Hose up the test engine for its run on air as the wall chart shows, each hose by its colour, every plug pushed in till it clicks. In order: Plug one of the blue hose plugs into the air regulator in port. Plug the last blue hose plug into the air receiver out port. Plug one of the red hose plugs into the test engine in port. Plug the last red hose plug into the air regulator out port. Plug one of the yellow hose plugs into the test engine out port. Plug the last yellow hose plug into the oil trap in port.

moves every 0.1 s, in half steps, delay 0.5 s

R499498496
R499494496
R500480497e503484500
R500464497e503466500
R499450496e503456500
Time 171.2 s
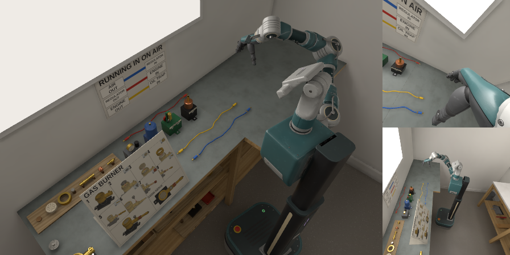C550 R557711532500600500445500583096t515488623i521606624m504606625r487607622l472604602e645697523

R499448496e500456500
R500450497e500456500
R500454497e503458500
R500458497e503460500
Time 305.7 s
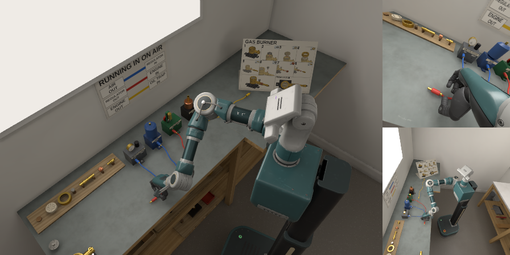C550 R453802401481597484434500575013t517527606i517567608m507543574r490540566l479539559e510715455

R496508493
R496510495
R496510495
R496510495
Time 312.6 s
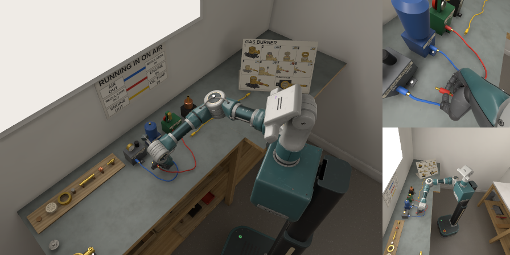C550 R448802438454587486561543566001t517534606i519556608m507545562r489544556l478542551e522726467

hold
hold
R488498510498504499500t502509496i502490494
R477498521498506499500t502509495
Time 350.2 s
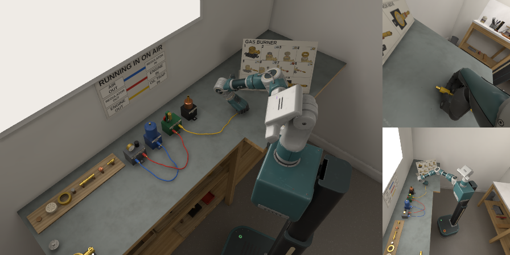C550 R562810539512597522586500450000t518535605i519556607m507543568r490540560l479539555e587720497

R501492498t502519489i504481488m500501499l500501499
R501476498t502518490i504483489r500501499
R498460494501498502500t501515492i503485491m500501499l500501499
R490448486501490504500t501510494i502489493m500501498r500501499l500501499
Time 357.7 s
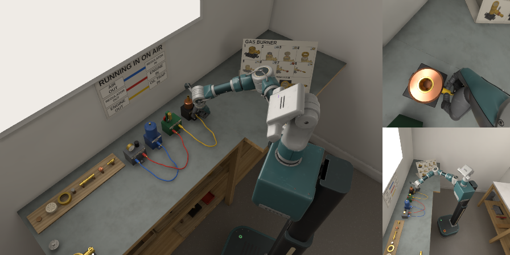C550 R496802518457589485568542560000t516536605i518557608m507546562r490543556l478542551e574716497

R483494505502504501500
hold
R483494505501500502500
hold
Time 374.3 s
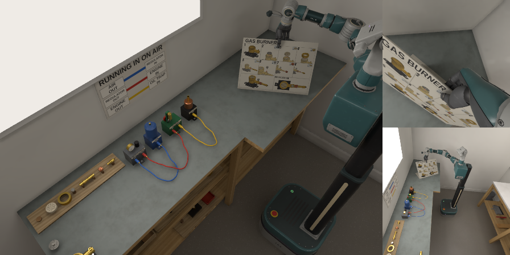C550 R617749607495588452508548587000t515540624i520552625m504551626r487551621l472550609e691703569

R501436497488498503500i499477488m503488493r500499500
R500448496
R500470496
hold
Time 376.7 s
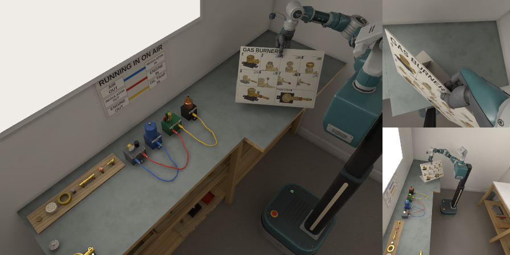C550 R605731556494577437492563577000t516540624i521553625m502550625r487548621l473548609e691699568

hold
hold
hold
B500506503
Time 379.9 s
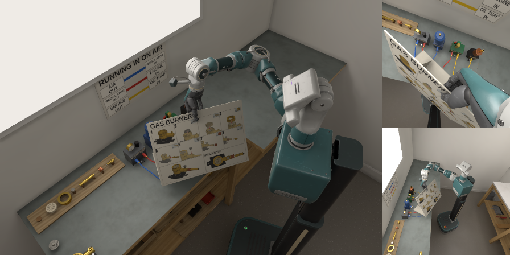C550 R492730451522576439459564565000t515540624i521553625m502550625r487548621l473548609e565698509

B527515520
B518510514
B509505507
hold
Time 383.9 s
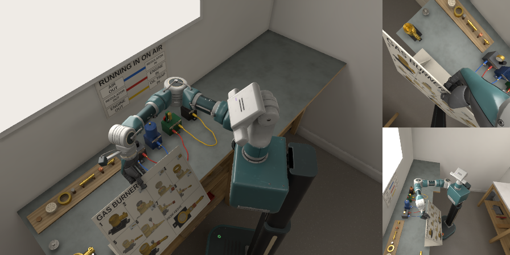C550 R447743380557565450441575531000t515540624i521552625m504550625r488548622l474548609e478704467

R502510498
R502510498500502498500
R502510498
R502510498
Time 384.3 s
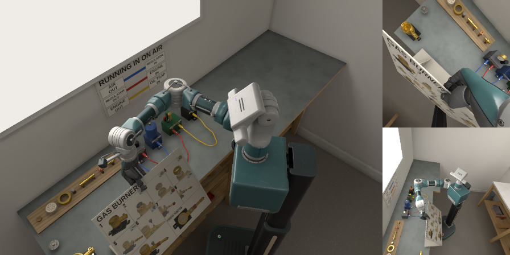C550 R446745379557565450442575531000t515540624i521552625m504550625r488548622l474548609e478706466

R502510498
R502498498
Rm501489494
hold
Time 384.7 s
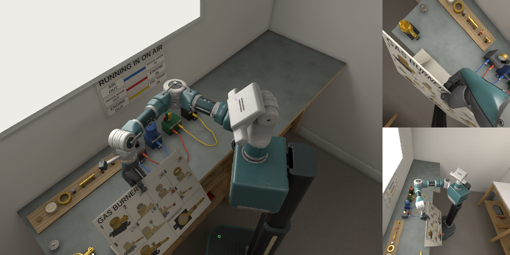C550 R446748379557565450443575533000t515540624i521552625m504550625r488548622l474548609e478707466

hold
Rm500490495
hold
hold
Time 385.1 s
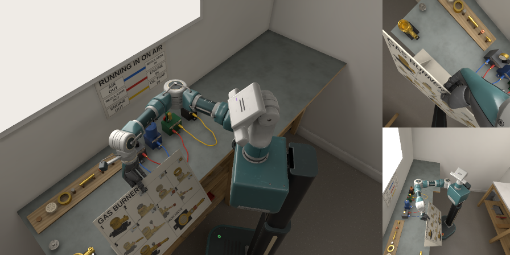C550 R446748379557565450443576533000t515539624i521552625m504550625r488548621l474548609e478707466

R502500498
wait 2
R488500512
R476500524
R467502531
R463502533
R461502535
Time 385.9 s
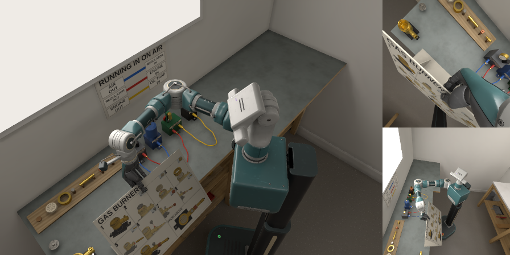C550 R446748379557565450443575533000t515539624i521552625m506550626r488548621l474548609e478707466

R463502535
R463502535
R463500535
R463498535
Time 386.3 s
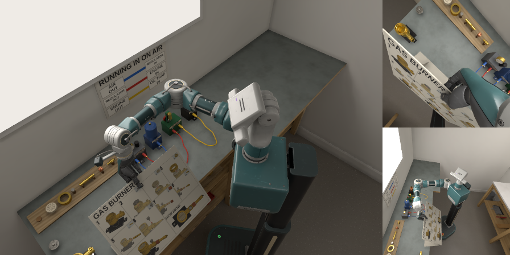C550 R439748385557564450443576532000t515539624i521552625m506550626r488548621l474548609e478707467

R463498533
R463500533
R463500533500498502500
R463498533
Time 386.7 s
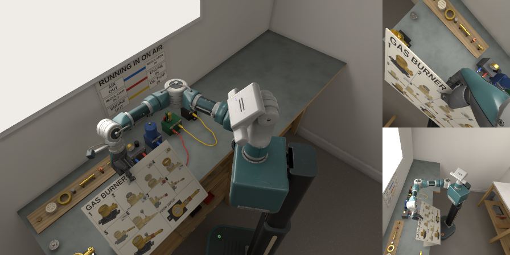C550 R431749393558564450444576532000t515540624i521552625m506550626r488549622l473548609e479707467

R463496535
R463496535t500537479m499489494r500497498
R463498535
R463498533m500488493r500498499
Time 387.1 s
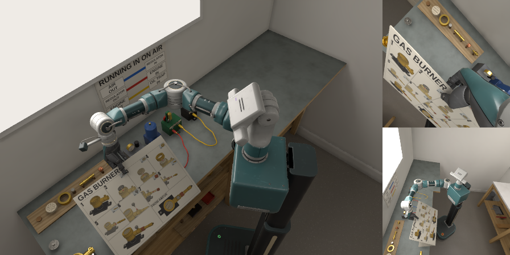C550 R422749401558564450443576532000t515540623i521553625m506551626r488549622l474548609e478707466

R465498533m502487491
R468498529
R474498526
R486498514
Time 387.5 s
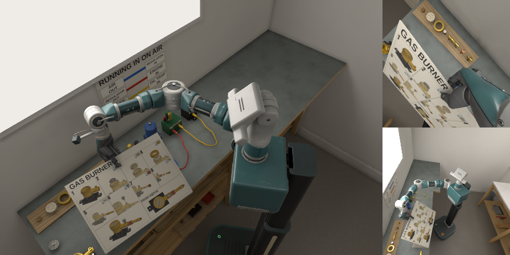C550 R414749409557565450443576532000t515541623i521553625m503550626r487547621l474548609e476706463

hold
hold
hold
hold
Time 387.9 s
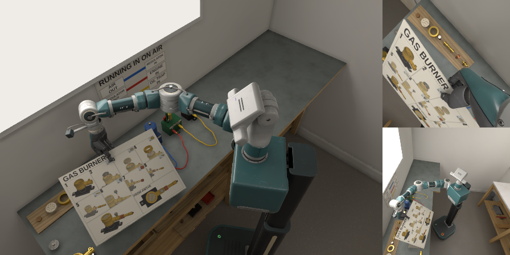C550 R406749416557565450443576532000t515541623i521554626m503550625r487547621l474548609e473705458

hold
R492496510
R482496522
R478496524
R480496520
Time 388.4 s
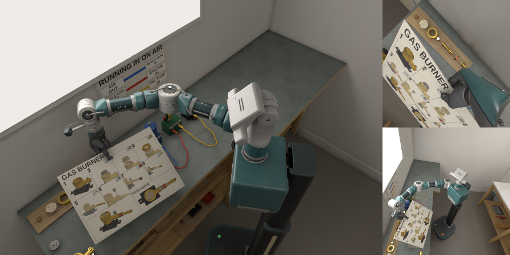C550 R406749417557565450443575532000t515541623i521554626m503550625r487547621l474548609e473705458

R490496512t499536479i498475487m502487492r500499500
R500496502500498500500
R504498498
Ri498475486m501488493
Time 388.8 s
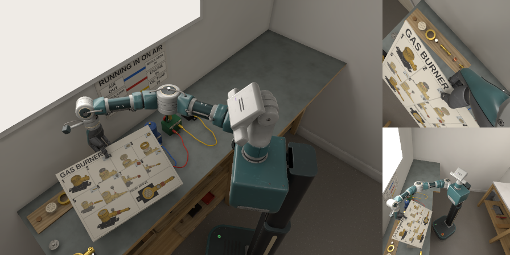C550 R402748420557565450443575532000t515541623i521554626m503550625r487547621l474548609e471704454

hold
hold
Rm503485491
R506496500
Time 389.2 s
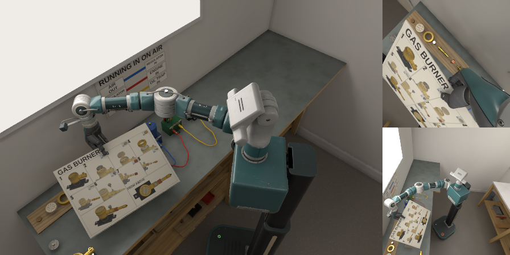C550 R400748422557565450443576532000t515541623i521554626m505550626r487547621l474548609e470703451

R518496506
R532496515m501489493
R544498519
R550500515502498500500t498536479i498475487m501488492r501499500
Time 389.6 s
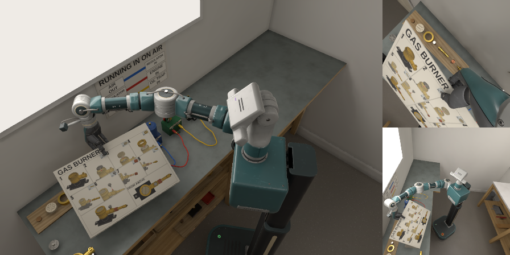C550 R400748422557565450443575532000t515541623i521554625m502549625r487547621l474548609e470703451

R548500499m504485491
R544498483504500502500m502487492r501498499
R538498473504500504500m500489494
R536502471504498504500
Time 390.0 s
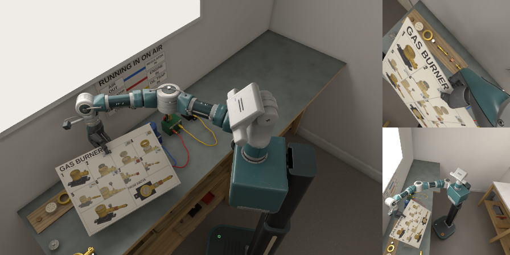C550 R405748425557565450443575532000t516541623i521554625m502549625r487547622l474548609e474704460

R536504471504498502500
R537506471506498502500
R536504473508498504500t496536479m501490494r501496498
R534502477508498504500
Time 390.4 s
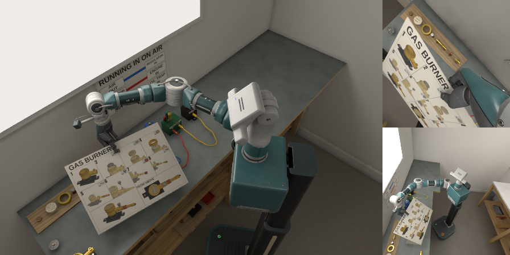C550 R414747423555567451441573534000t516540624i521553625m505549625r488546621l474548609e480705469

R530500481508500506500m500491495
R524498484508500506500t496538478i498477488m497495497r500498499
R516498490
R508502494502498500500m498492496
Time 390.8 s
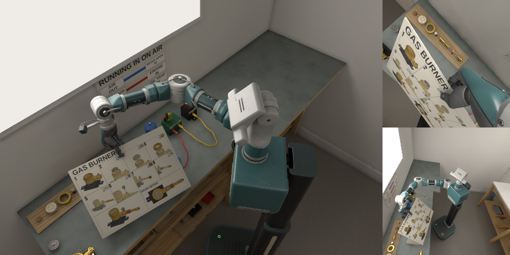C550 R420746417553571454438570536000t516540624i521553625m505549625r488545621l474548609e483704473

Rm500490494r501497498
Rm501489493
Rm502488492
hold
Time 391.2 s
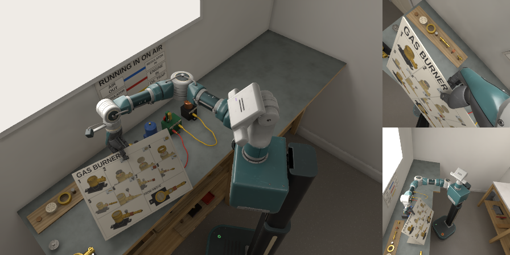C550 R424745414549575457435565539000t516540624i521553625m505549625r488545621l474548609e484703475

Rm499492496
R502502494504498500500
R500502488506496502500
R500502486506494502500m500490494
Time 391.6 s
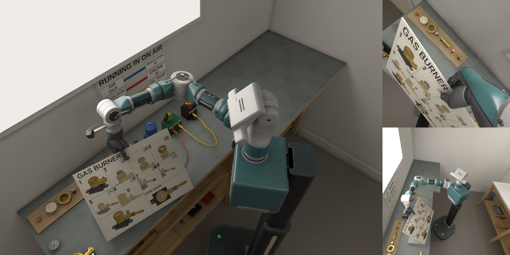C550 R424745414549575457435565539000t516540624i521553625m506549625r488545620l474548609e484703475

R500502486506494502500
R500502486506494502500e490490488
R500500484506494504500t496537479i498476487m503488493
R500498484506492504500
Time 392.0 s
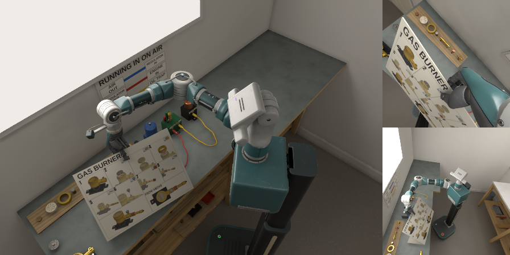C550 R424745413549577459434564540000t516540624i521553625m504549625r488545620l474548609e484703474

R500498484506492504500
R500498484504494504500m501490494
R500498484504496502500
R500498486506494502500
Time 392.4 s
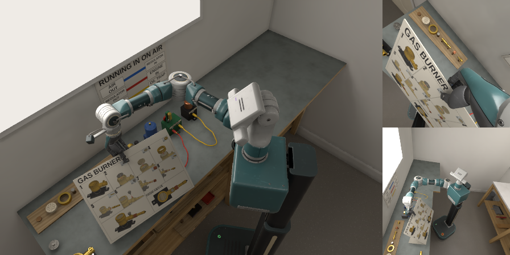C550 R424746411549579464431561539000t515540624i521553625m502549625r488545620l474548609e482701472

R498498486506494504500
R500498484504494504500
R500498484504494504500
R500500484506494504500
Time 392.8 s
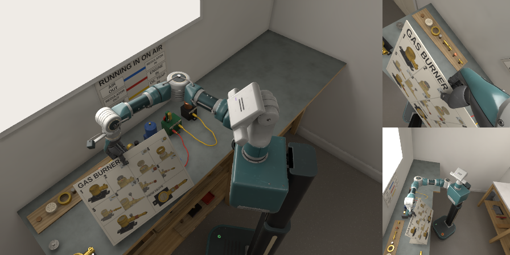C550 R424746408549581468428558539000t515540624i521553625m503549625r488545620l474548609e481700470

R500500486506494502500
R500500486506494502500
R500500486506494504500i498474486
R500500484506494504500
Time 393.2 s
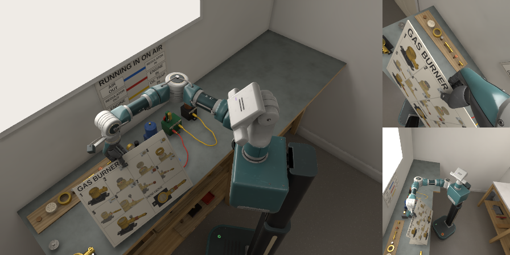C550 R424746406548584473425555538000t515540624i520554625m503549625r488545620l474548609e479700468

R500500484504494502500
R500504488
R500508492502496502500
R502498498500500500500
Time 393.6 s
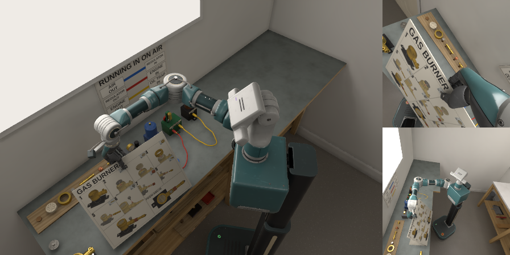C550 R423747403547586479423551537000t515540624i521554625m503549625r488545620l474548609e478699466

hold
hold
R502498500500498500500
hold
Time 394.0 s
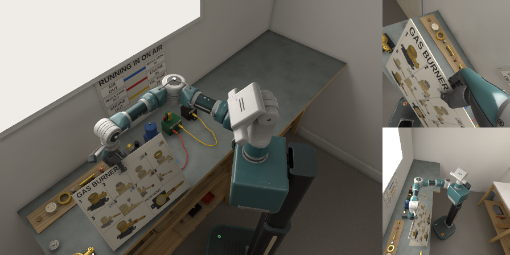C550 R423747401546587482421549536000t515540624i521553625m503548625r488544620l474548609e477699464

hold
R502500498
R502502498
hold
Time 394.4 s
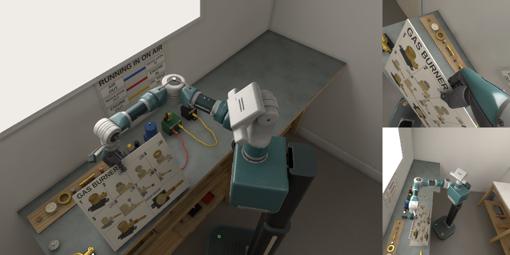C550 R423747402546587481421550536000t515540624i521553625m503549625r488545620l474548609e477699464

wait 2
R502496496
R502492496
R502486498502498500500
R502488498502496502500t495537478r500498499
R504494494502494506500
R504500494504494508500
